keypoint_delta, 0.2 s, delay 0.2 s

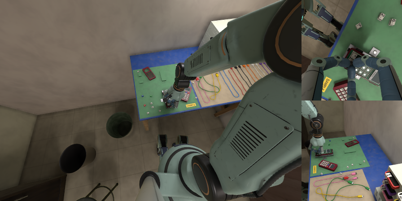R 130 587 245, -8 98 -16, -19 14 97, 7, tips 0 -12 133, 10 6 133, -9 5 133. Base. Camera 619, 0 91 41, 100 0 0

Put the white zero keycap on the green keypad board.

R500500501499501504501499496t500499500i499500500m501500500 B500500500
